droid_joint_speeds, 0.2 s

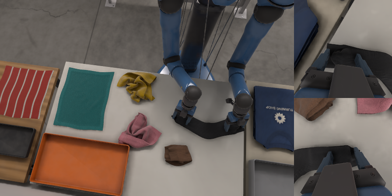R joints -24 13 113 -15 -108 35, 520 -78 860, 36 -11 -93, -30 -95 -1, 68. L joints -5 9 118 -11 -107 20, 525 216 861, 35 15 -92, 35 -94 -2, 83. Torso joints 592. Base. Camera 810 -212 2039, -31 -6 -95, -14 99 -1

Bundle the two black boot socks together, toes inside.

[-0.04, 0.05, -0.06, 0.00, -0.02, 0.00, 0.34, 0.00, 0.00, 0.00, 0.00, 0.00, 0.00, 0.12, 0.000, 0.000, 0.000, 0.00]
